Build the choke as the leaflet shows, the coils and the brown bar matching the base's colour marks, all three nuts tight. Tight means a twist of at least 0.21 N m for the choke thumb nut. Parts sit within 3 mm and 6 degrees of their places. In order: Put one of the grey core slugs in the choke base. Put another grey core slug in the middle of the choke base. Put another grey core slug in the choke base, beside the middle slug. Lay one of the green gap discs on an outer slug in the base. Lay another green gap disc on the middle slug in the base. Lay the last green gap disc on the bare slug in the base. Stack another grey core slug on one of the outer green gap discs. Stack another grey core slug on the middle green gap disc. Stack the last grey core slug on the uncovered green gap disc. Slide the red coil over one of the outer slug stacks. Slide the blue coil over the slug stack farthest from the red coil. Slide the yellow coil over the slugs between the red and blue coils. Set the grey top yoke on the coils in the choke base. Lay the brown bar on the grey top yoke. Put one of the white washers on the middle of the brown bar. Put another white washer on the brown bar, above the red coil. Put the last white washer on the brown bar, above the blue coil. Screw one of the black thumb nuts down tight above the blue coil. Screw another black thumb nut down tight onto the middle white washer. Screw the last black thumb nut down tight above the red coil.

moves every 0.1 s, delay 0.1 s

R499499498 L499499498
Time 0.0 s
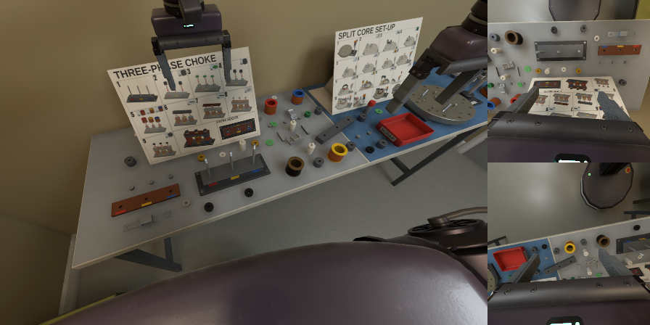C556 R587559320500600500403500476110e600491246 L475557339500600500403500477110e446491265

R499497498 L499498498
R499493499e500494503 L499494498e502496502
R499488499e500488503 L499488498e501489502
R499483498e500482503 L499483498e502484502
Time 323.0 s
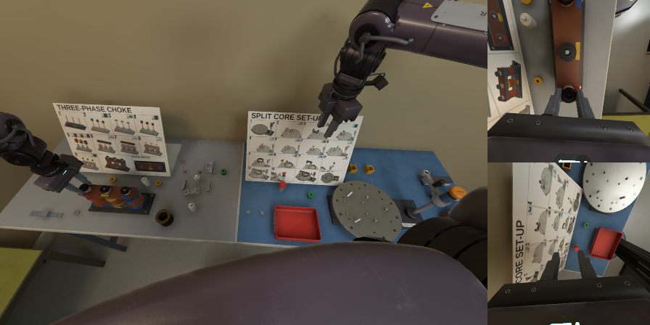C556 R562601345500600500524500403033e608523287 L357646319500600500482500402027e377556251

L501499499500550500500e503492506
L501499499500551500500
L501499499500551500500
L501499499500550500500
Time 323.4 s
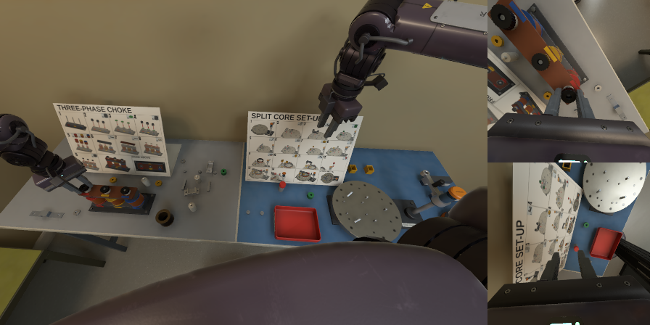C556 R562601345500600500524500403033e608523288 L357647319500600500422500438027e377554251

L501499500500550500500
L501499499500551500500e503493507
L501499499500551500500
L501499499500550500500
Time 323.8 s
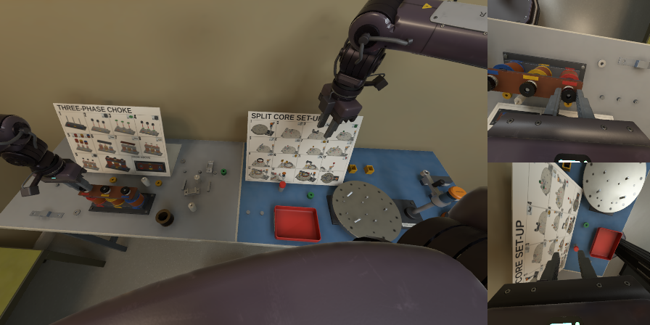C556 R562601345500600500524500403033e608523288 L357647319500600500401500511027e377551252

L501499500500550500500
L501499500500551500500e504493508
L501499499500551500500
L501499499500550500500
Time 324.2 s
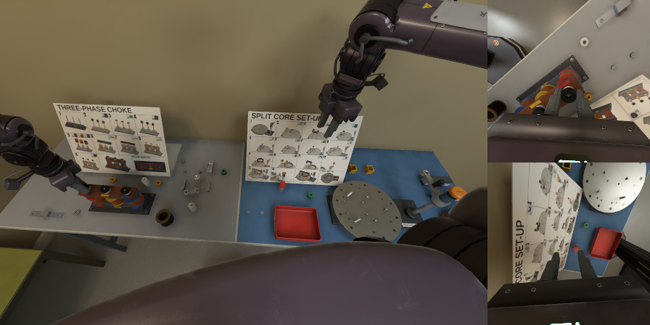C556 R562601345500600500524500403033e608523288 L357647319500600500430500571027e378548253

L501499499500550500500e501499504
L501499499500551500500
L501499499500551500500e502503504
L501499499500550500500
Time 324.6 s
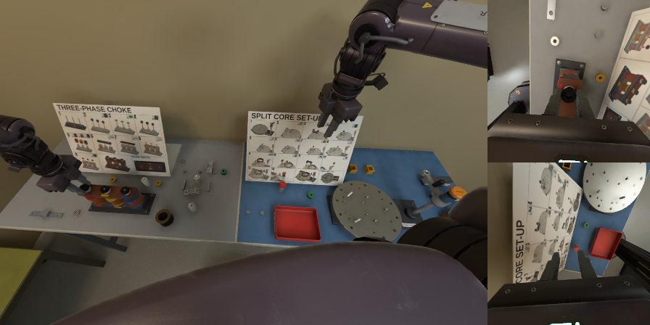C556 R562601345500600500524500403033e608523287 L357646319500600500501500600027e378546253

L501499499500550500500e502503504
L501499499500551500500
L501499499500551500500e504503505
L501499499500550500500
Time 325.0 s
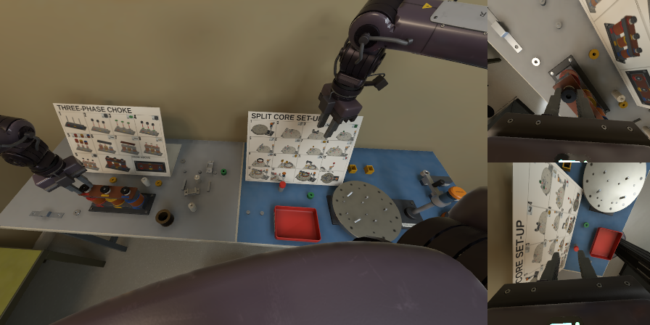C556 R562601345500600500524500403033e608523288 L357647319500600500578500563027e378546253

L501499499500550500500e501502504
L501499499500551500500
L501499499500550500500e503501505
L501499499500550500500e501502504
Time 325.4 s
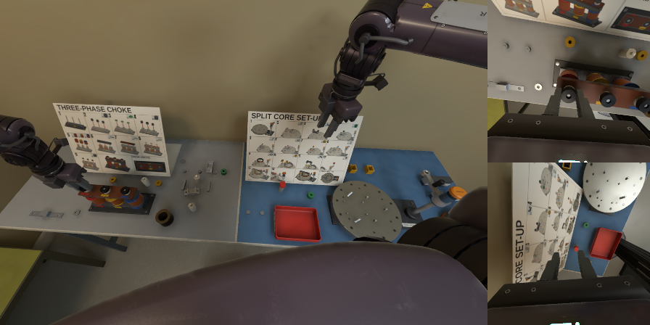C556 R562601345500600500524500403033e608523287 L357647319500600500599500490027e378546253

L501499499500551500500
L501499499500551500500
L501499499500550500500
L501499499500547500510
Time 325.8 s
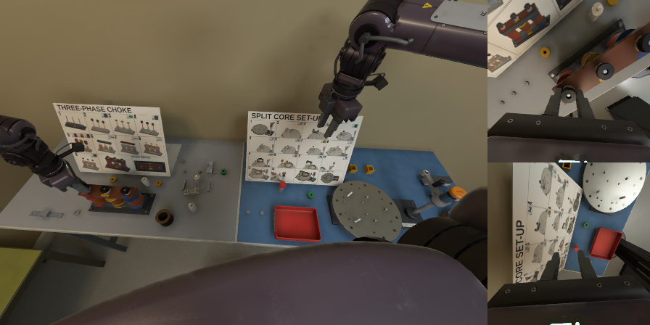C556 R562601345500600500524500403033e608523287 L357647319500600500571500429027e378545254

L501499499500530500508
L501499499500510500500
L501499499500502500500
hold
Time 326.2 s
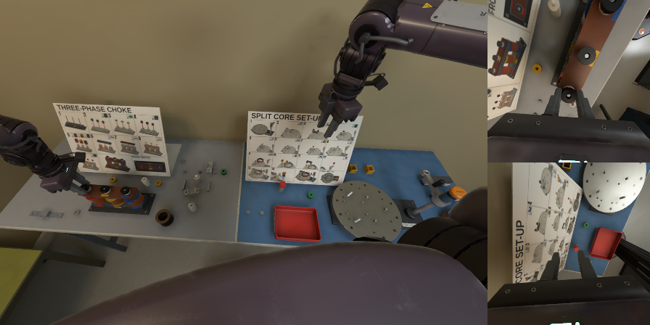C556 R562601345500600500524500403033e608523287 L357647319500600500522500403027e379543255

hold
hold
hold
hold
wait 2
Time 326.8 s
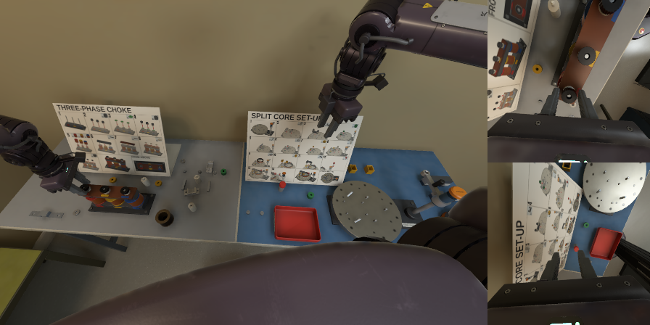C556 R562601345500600500524500403033e608523287 L357647319500600500522500402035e379543255

L500500498
hold
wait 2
L501499499500478500500
L501499499500456500500
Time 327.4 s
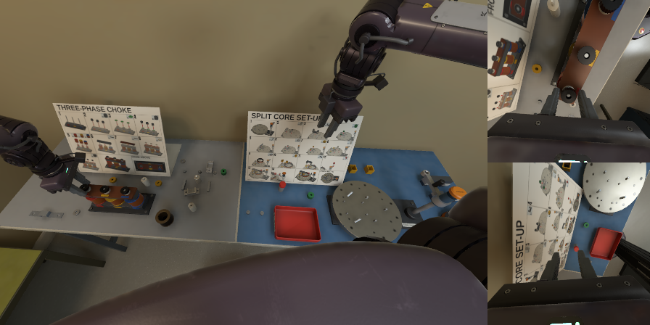C556 R562601345500600500524500403033e608523287 L357647319500600500522500402035e379543255

L500499498500450500500
L500499498500450500500
L500499498500449500500
L501499499500449500500
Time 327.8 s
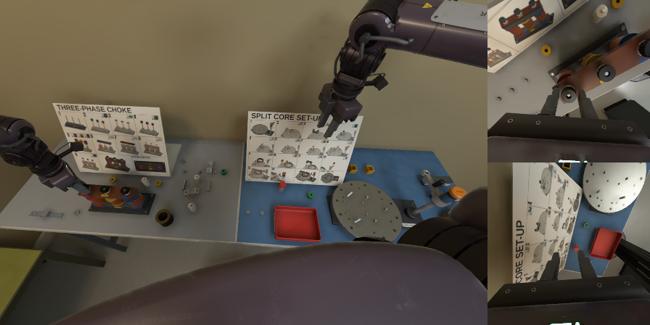C556 R562601345500600500524500403033e608523287 L357647319500600500581500441035e378547253

L501499499500450500500
L501499499500450500500
L501499498500450500500
L501499499500450500500
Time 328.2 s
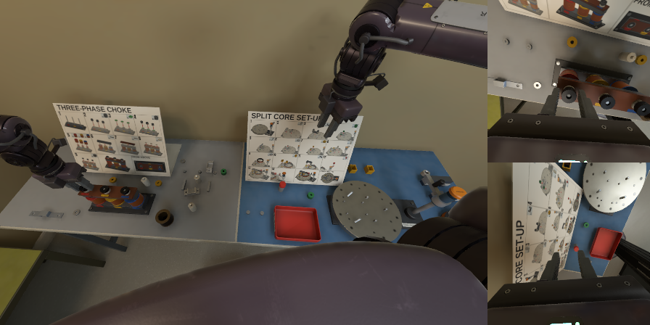C556 R562601345500600500524500403033e608523287 L357647319500600500599500515035e377550252

L501500498500450500500
L501500499500449500500
L501499499500449500500
L501499499500450500500e502504504
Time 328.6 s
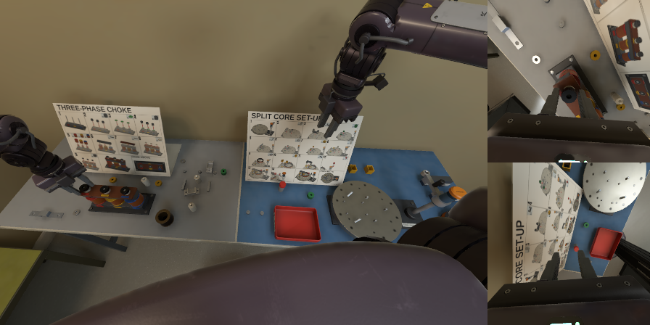C556 R562601345500600500524500403033e608523287 L357647319501600500559500581035e377554251

L500499498500450500500
L501498499500449500500e502500505
L501499498499449500500
L501499499500450500500e502501506
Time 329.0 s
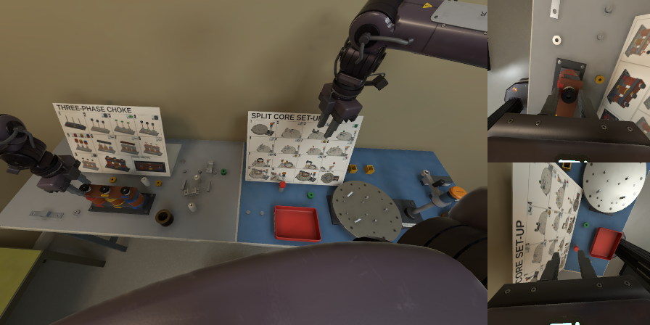C556 R562601345500600500524500403033e608523287 L357647319500600500485500599035e377555251

L501500498500450500500
L501498499500450500500e502503505
L501499498500449500500e502498505
L501499499500449500500
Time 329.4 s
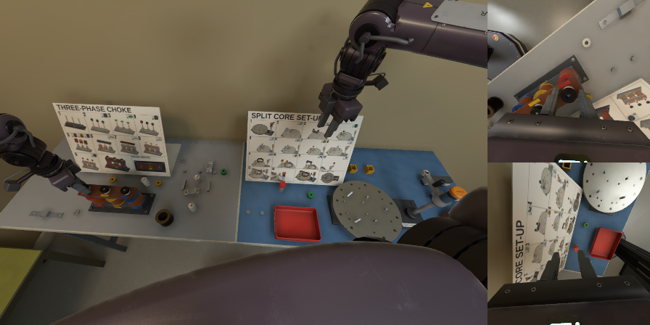C556 R562601345500600500524500403033e608523287 L357646319500600500420500560035e377555251

L501499499500450500500e503502504
L501500498500450500500
L500499499500449500500e503498505
L500499498500449500500
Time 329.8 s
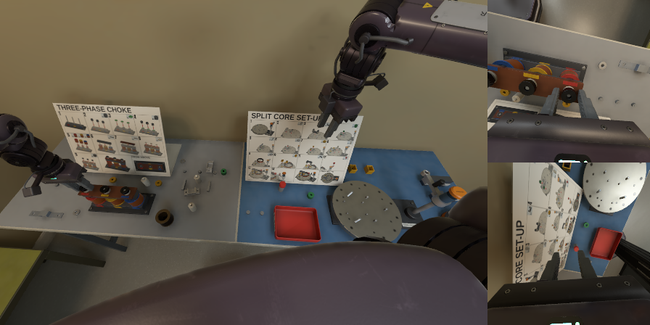C556 R562601345500600500524500403033e608523287 L357647319500600500400500496035e377556251

L501498499500450500500e503501503
L501500498500450500500
L501499499500450500500e503503504
L501500498500453500477
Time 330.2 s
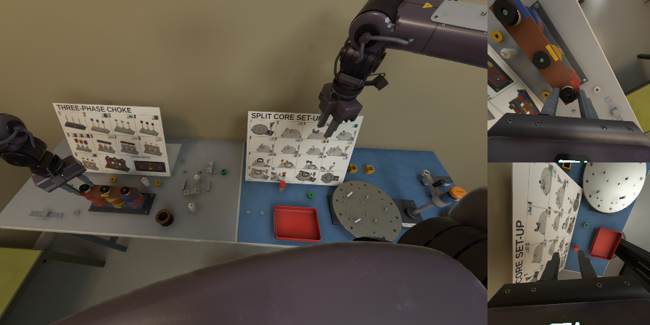C556 R562601345500600500524500403033e608523287 L357647319500600500440500420035e377556251

L501499499500470500500
L501499498500489500500
hold
hold
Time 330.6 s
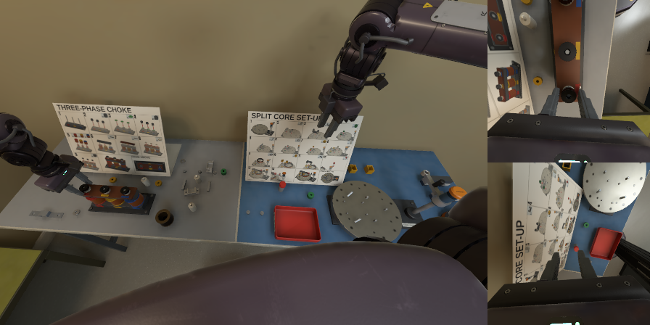C556 R562601345500600500524500403033e608523287 L357647319500600500482500402028e377557251

hold
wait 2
L501499499501522500500
L501499499501543500500
L501499499500550500500e503493506
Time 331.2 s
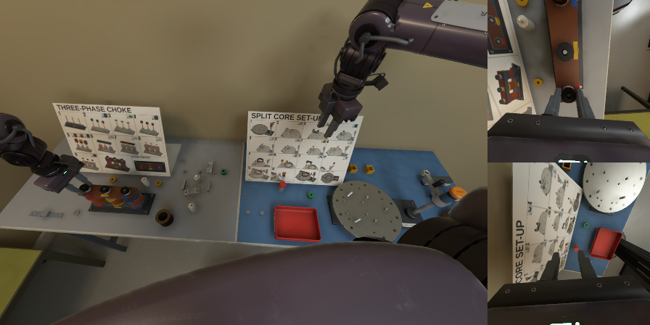C556 R562601345500600500524500403033e608523287 L357647319500600500477500403027e377556251

L501499499500550500500
L501499499500550500500
L501499499500551500500
L500499499500551500500
